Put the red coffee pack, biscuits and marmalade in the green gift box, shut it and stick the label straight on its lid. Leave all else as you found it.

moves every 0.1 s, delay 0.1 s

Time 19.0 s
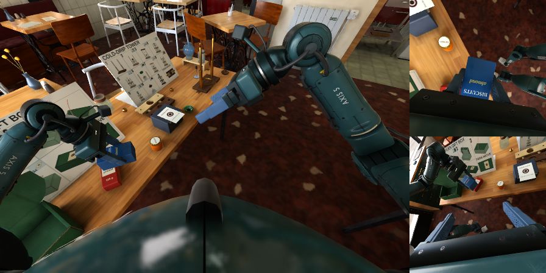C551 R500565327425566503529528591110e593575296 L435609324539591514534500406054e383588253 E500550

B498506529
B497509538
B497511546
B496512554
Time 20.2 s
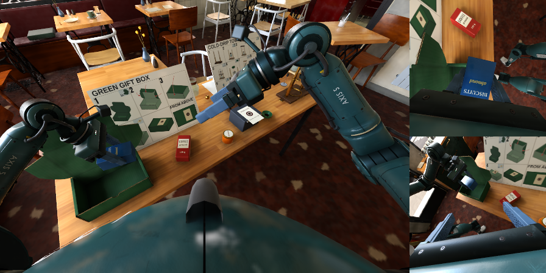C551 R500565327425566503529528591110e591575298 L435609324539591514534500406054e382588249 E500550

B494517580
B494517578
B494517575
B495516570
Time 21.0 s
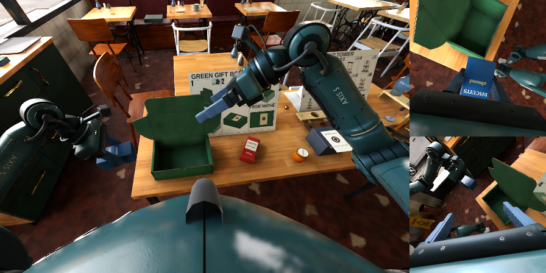C551 R500565327425566503529528591110e592575297 L435609324539591514534500406054e382588251 E500550

B498507533
B498505523
B499503514
hold
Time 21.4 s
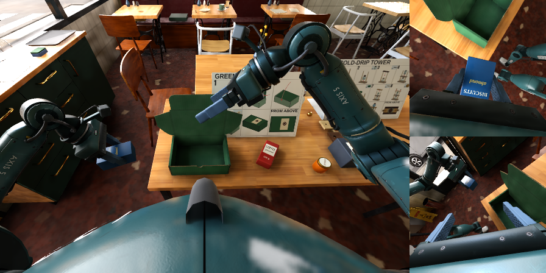C551 R500565327425566503529528591110e594575296 L435609324539591514534500406054e383588253 E500550

hold
hold
hold
hold
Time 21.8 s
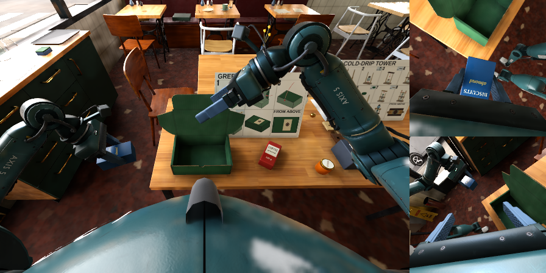C551 R500565327425566503529528591110e594575295 L435609324539591514534500406054e383588253 E500550

hold
R502504502499502499500
R505512507496507497500
R509523512493513494500
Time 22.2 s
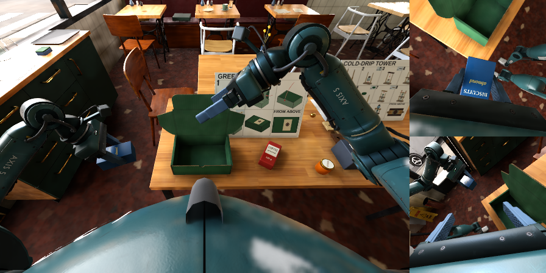C551 R501568328427568505533530589110e594575295 L435609324539591514534500406054e383588253 E500550

R515533517490519491500
R523543521488525488500
R530551523487530487500e514499490
R538556523487535486500e517498488
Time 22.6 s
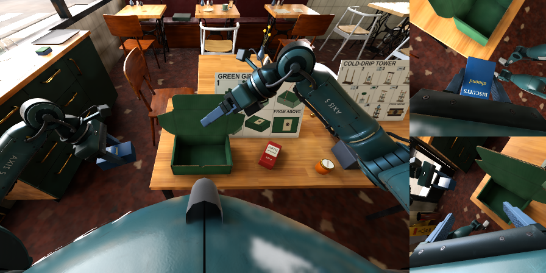C551 R510585337442580515567535566110e599576291 L435609324539591514534500406054e383588253 E500550

R546559521489538485500e516499487
R552560518491540484500e516500486
R558558514493540484500e516499486
R561553509496539485500e516498485
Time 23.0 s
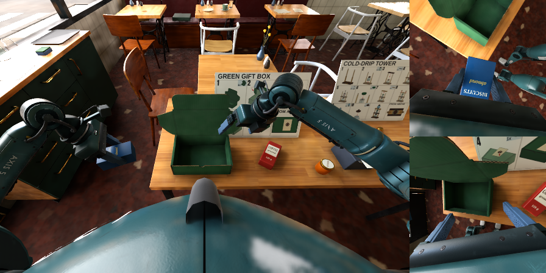C551 R532611345475593528597523512110e606576285 L435609324539591514534500406054e383588253 E500550

R561548505499537486500e515498485
R559541501502534487500e514498486
R554533498504529489500e512498487
R548526497505525490500e510498489
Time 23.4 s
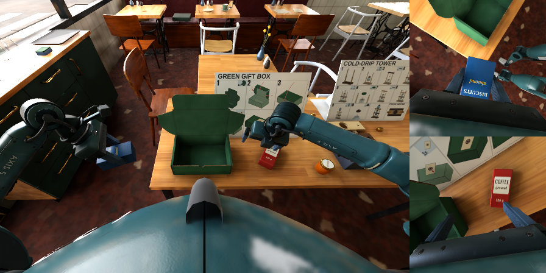C551 R557629345508594534593505464110e612575279 L435609324539591514534500406054e383588253 E500550

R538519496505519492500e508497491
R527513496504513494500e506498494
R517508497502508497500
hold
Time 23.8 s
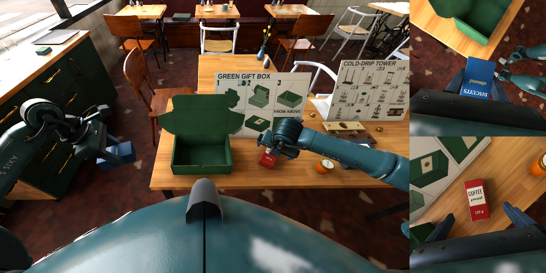C551 R570635344523591536583500445110e614574276 L435609324539591514534500406054e383588253 E500550

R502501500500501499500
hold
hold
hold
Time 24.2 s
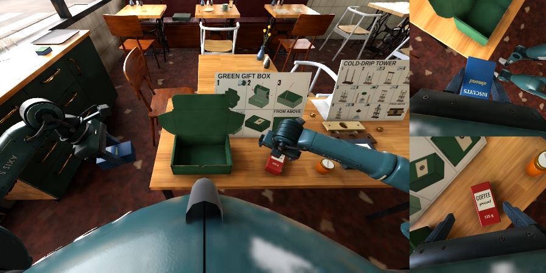C551 R571635344524590535583500444110e614574276 L435609324539591514534500406054e383588253 E500550

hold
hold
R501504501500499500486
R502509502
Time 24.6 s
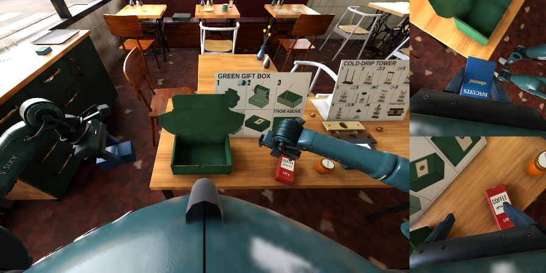C551 R571636344524590536583500444108e614574276 L435609324539591514534500406054e383588253 E500550

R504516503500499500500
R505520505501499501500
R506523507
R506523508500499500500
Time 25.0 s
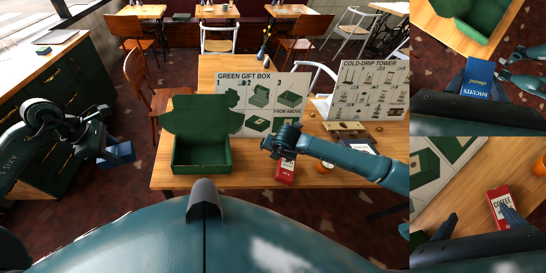C551 R573644346523590536584501445096e613577275 L435609324539591514534500406054e383588253 E500550

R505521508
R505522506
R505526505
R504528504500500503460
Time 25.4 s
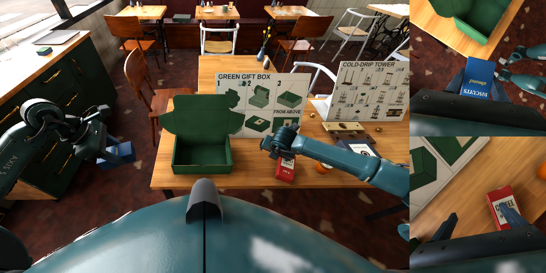C550 R575646350527589536584496445096e611578279 L436609324539591515534500406054e384588254 E500550

R504527503501499505460
R501527502501498507460
R498527501501498508460
R496527502502498508460
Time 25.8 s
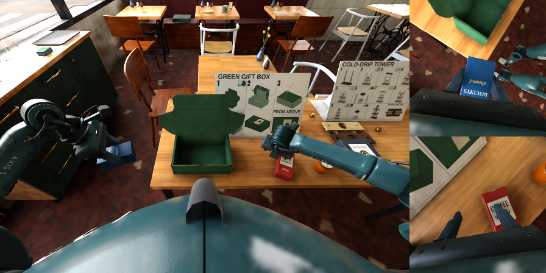C550 R577646351530589534583493445066e611578280 L436609324539591515534500406054e384588255 E500550

R495527501502498508460
R496528498501499508460
R493528499501499508460
R494529497500499507461
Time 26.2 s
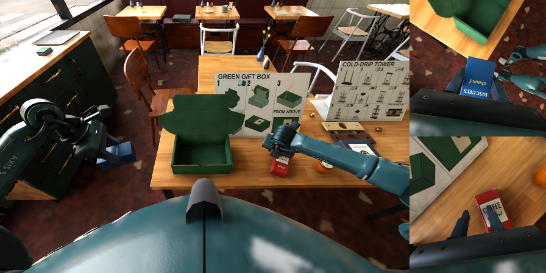C550 R577646352529588537583496445030e611578279 L436609324539591515534500406054e384588255 E500550

R495529497
hold
hold
hold
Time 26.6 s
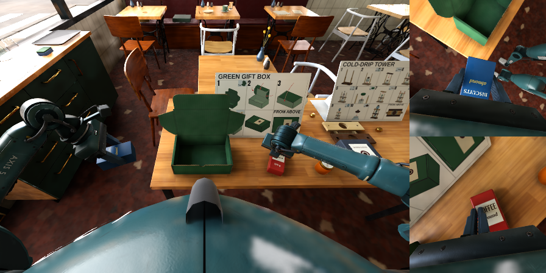C550 R576646353526588540584500445000e612578278 L436609324539591515534500406054e384588255 E500550

hold
hold
hold
R500526494
R500521494
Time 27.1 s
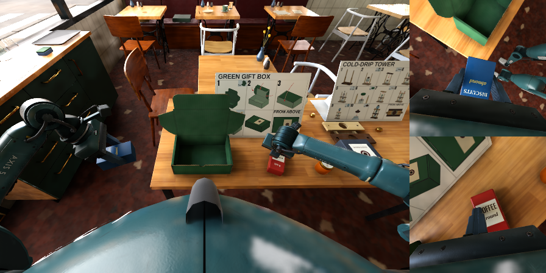C550 R576646353525588540584501446000e612578278 L436609324539591514534500406054e384588254 E500550

R500512494
R500502493
R500494492497499501500
R501487493498498501540
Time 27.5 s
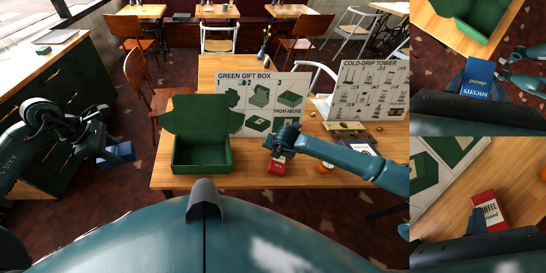C551 R575645349523590537584500446000e613577276 L435609324539591514534500406054e383587253 E500550

R500486493499497501540
R500492490500496500540
R500495489500495500540
R500495489500495500540
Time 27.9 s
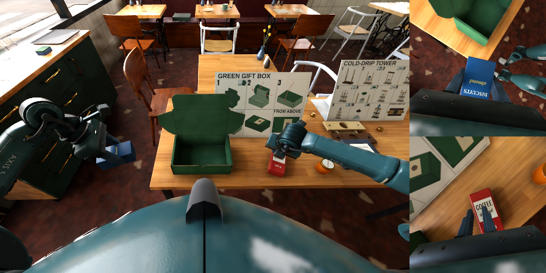C551 R575640346521590538587500451029e616574273 L435609324539591514534500406054e383587253 E500550

R501495489500496500540e508491494
R500496489500496500540
R500495489500496500540
R500496490500496500540
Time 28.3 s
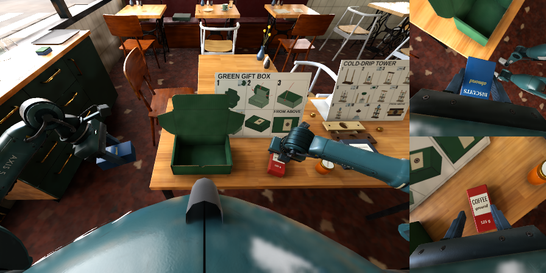C551 R575638341518590539590500457065e620571270 L435609324539591514534500406054e383588253 E500550

R500497493500497500500
R501499495500498500500
hold
hold
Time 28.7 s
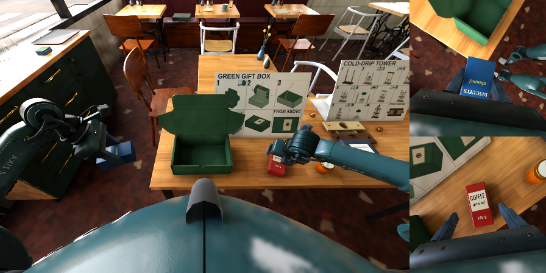C551 R575637339517590540591501459096e621570268 L435609324539591514534500406054e383588253 E500550

hold
R501505501499500500500
R502510501
R503516502499499500500
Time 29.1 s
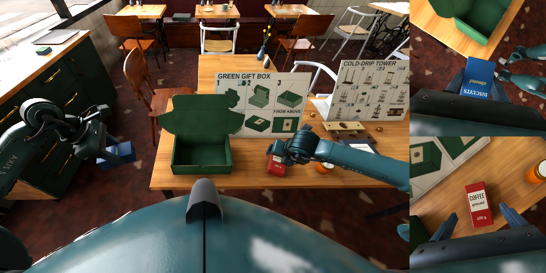C551 R576639339517590539591500459096e621570268 L435609324539591514534500406054e383588253 E500550

R504520504
R504521505
R503520507
R503518508
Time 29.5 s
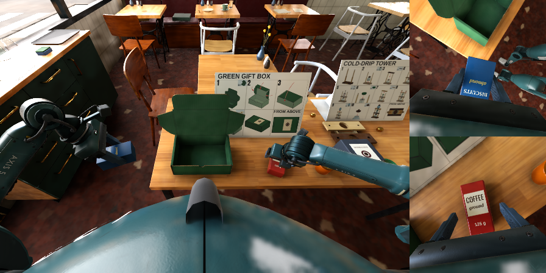C551 R577648341517591539592500460096e619573269 L435609324539591514534500406054e383588253 E500550

R503517507
R502512505500500501500
R501507503
R501503501
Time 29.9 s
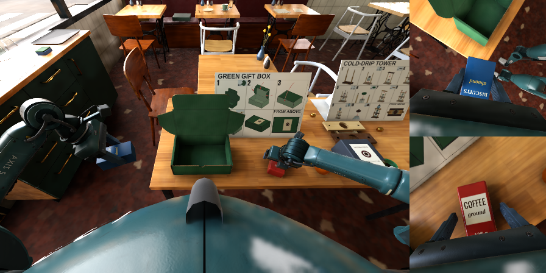C551 R578653343516591539592500460096e617576270 L435609324539591514534500406054e383588253 E500550

hold
hold
R500500500500500500460
R500500500500500500460
R500500500500500500460
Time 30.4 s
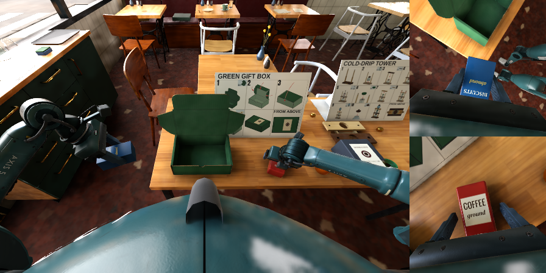C551 R578653343516591539592501460089e617576270 L435609324539591514534500406054e383588253 E500550

R500500501500500500460
R500500501500500500460
R500500500500500500460
R500500500500500500460
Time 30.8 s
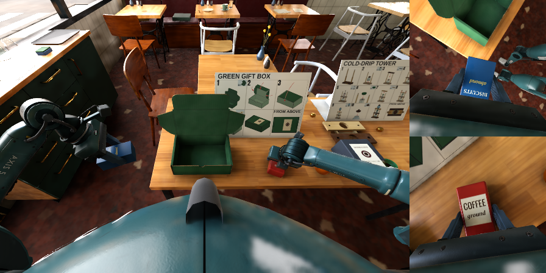C551 R578653344516591539592500460060e617576270 L435609324539591514534500406054e383588253 E500550

R500500500500500500490
R500500500500500500490
R500500500500500500490
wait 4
R500495499
R500490499
R499480499
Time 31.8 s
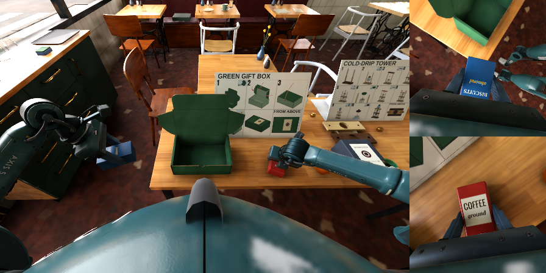C551 R578652343516591539592501460059e617575270 L435609324539591514534500406054e383588253 E500550

R499472498
R495465497500498500500
R491462495500497500500e507484501
R484461494500495500500e505485504
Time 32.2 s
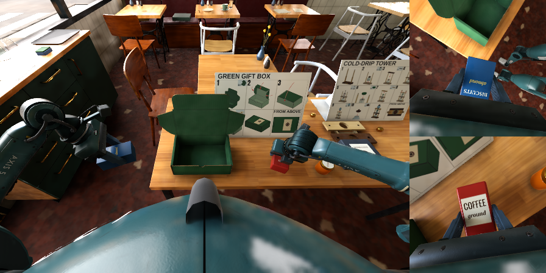C551 R576638342515591539593501462059e621570269 L435609324539591514534500406054e383588253 E500550

R477463494500493500500
R469474496500493500500
R463485498500493500500
R459495499500493500500
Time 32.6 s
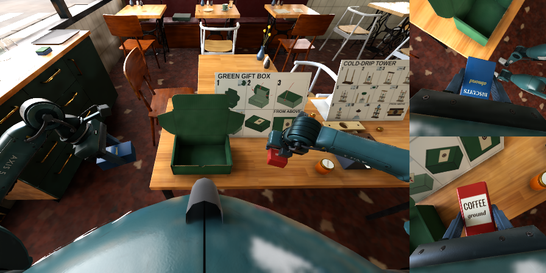C551 R564626340511591540596500472059e619569274 L435609324539591514534500406054e383588253 E500550

R457499501500493500500
R456501501500493500500
R456501501500493500500
R456501501500493500500
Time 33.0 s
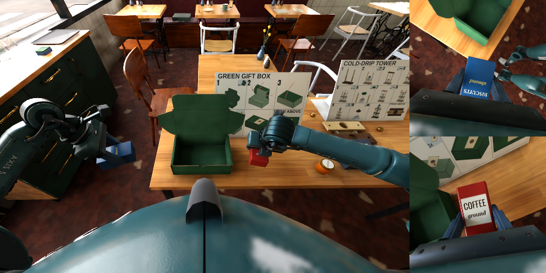C551 R545626340507591541598500482059e608575283 L435609324539591514534500406054e383588253 E500550

R456500501500493501500e472508521
R456500501500493501500
R457501501500493500500
R458501500500493500500
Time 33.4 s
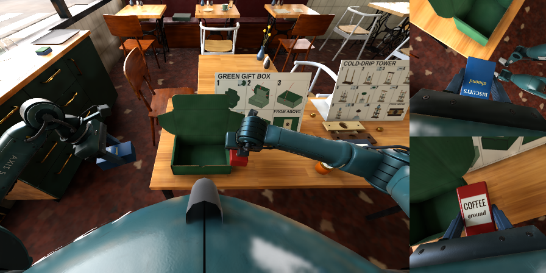C551 R526626341503591542600500493059e596579292 L435609324539591514534500406054e383588253 E500550

R461500500500494500500
R472499501501496501500
R483499501501497501500
R492500500
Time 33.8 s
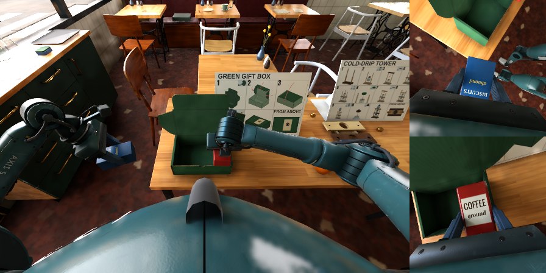C551 R514626341500590543600501500059e586581296 L435609324539591514534500406054e383588253 E500550

hold
hold
hold
R499501502
R498504505
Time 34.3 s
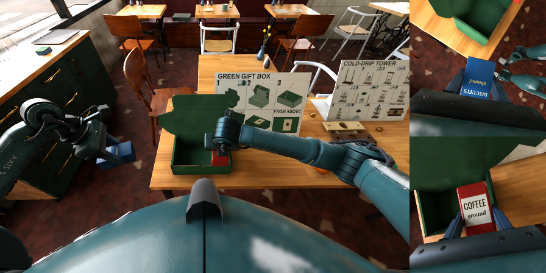C551 R513627342499590543600501500059e586581296 L435609324539591514534500406054e383588253 E500550

R496508510
R494511514
R494513516
R494515515500501500500
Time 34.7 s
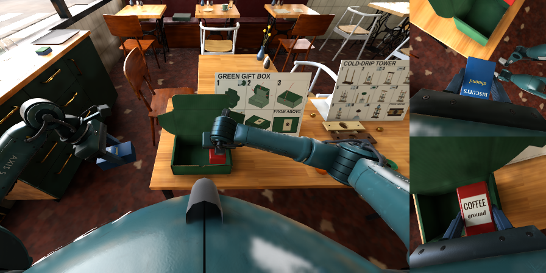C551 R511631347500591542600501500059e582582297 L435609324539591514534500406054e383588253 E500550

R496519510
R497521506500500500500
R500523502
R500524500
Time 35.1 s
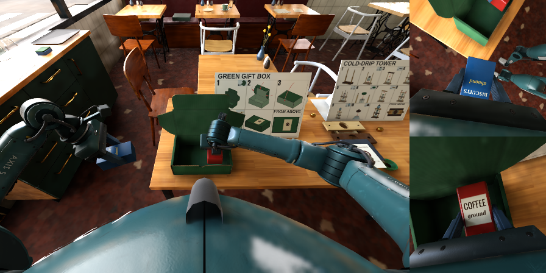C551 R510640351500591542600500499059e579584297 L435609324539591514534500406054e383588253 E500550

R500524499
R499522500
R500518500
R500514500
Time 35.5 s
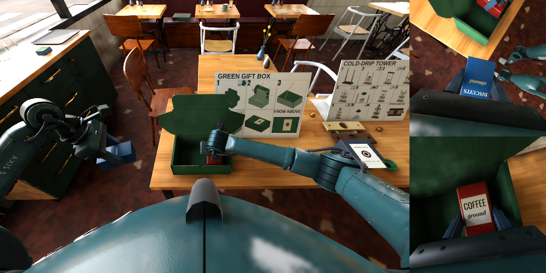C551 R510650351500591542600500499059e577588295 L435609324539591514534500406054e383588253 E500550

R500508500
R500505499500500500510
R500502499500500500507
hold
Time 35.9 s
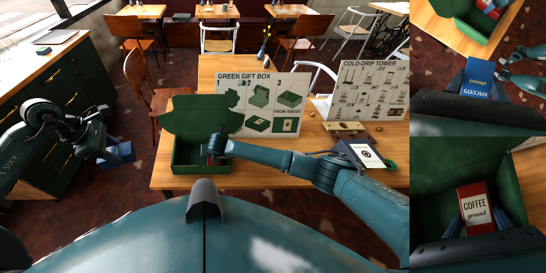C551 R510653351500591542600500499066e576589294 L435609324539591514534500406054e383588253 E500550

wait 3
R500497500
R500492500
R500484501
R501477500
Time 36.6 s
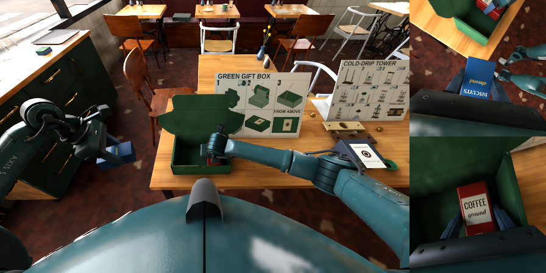C551 R509650350500591542600500499066e577588295 L435609324539591514534500406054e383588253 E500550

R500470497
R500466494e508487507
R500463489
R501464487
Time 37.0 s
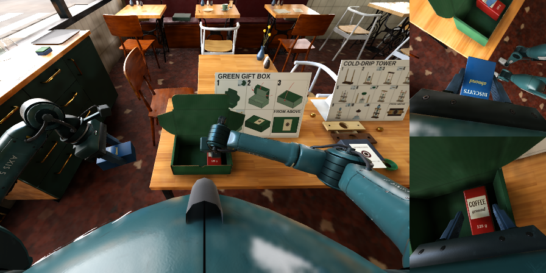C551 R509637349500591542600501499066e580583297 L435609324539591514534500406054e383588253 E500550

R500472489
R500482493
R500492497
hold
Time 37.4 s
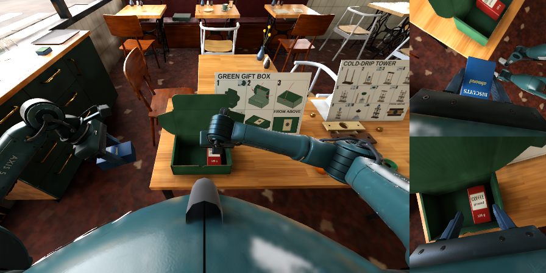C551 R510627344500591542600500499066e582580298 L435609324539591514534500406054e383588253 E500550

hold
hold
R500500499
R499500498499500501500
R499500497498499502500e502505496
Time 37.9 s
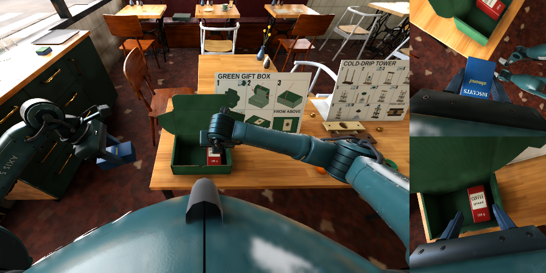C551 R509626344500591542600501499066e582580298 L435609324539591514534500406054e383588253 E500550

R499499497498499504500e503509493
R499499496497499505500e504511490
R500498495496499506500e504513488
R501498494496499507500e505515485
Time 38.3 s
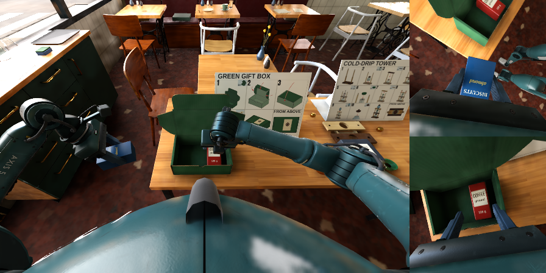C551 R509626342492592537600508501066e583585294 L435609324539591514534500406054e383588253 E500550

R504498494496499508500e506517482
R507497495496499509500e507518480
R511497496496499509500e508519477
R515497497497500509500e508519474
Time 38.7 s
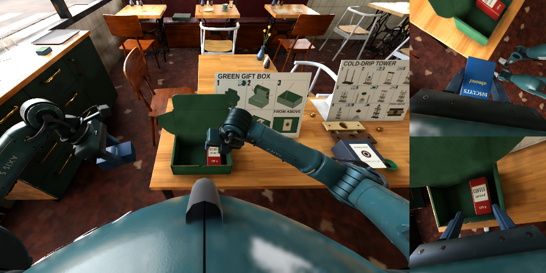C551 R512624340480593531598521501066e586592286 L435609324539591514534500406054e383588253 E500550

R520498497498500508500e509518471
R526499497499501508500e510517468
R532499497500501508500e510516466
R538499497501502506500e511515464
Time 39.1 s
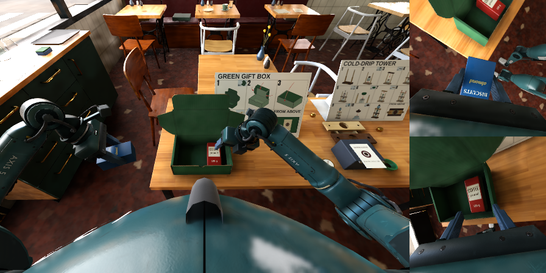C551 R522624339468590530594533500066e591600272 L435609324539591514534500406054e383588253 E500550

R543500496501503505500e511512463
R547501494502503503500e511510461
R552502492503503501500e511507460
R556501489504503499500e511504459
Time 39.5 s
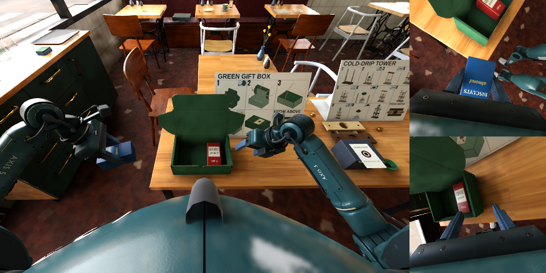C551 R542624336465587534592538497066e595604255 L435609324539591514534500406054e383588253 E500550

R557500486504503497500e511501460
R558499484504503495500e512499461
R558497482505503494500e511496462
R556495480505502492500e510494463
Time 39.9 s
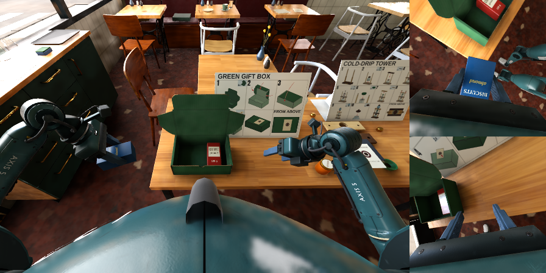C551 R567623329471586541594534496066e600604238 L435609324539591514534500406054e383588253 E500550

R554493479504501491500e510491466
R550491479503501490500e509490470
R546490479503501490500e509489472
R541489480502500490500e508489475
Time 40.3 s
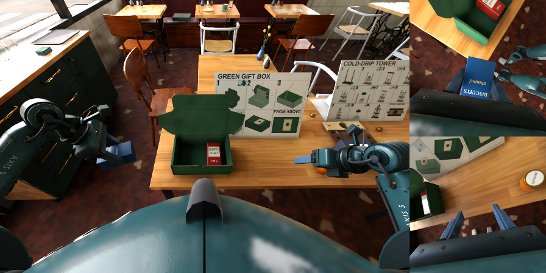C551 R589620320483587547598521496066e604600224 L435609324539591514534500406054e383588253 E500550

R536488481502499490500
R532488483501499490500
R527489485501499491500
R522490487501499493500
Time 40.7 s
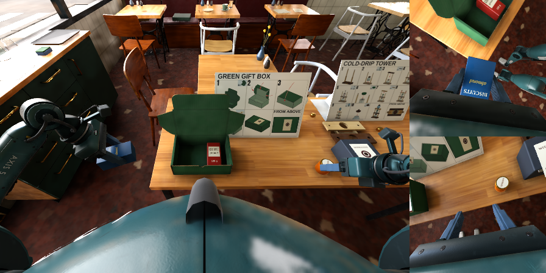C551 R603615312495587549600507497066e607595216 L435609324539591514534500406054e383588253 E500550

R517491490500499494500
R512493493500499495500
R507496496
R504498498500500499500
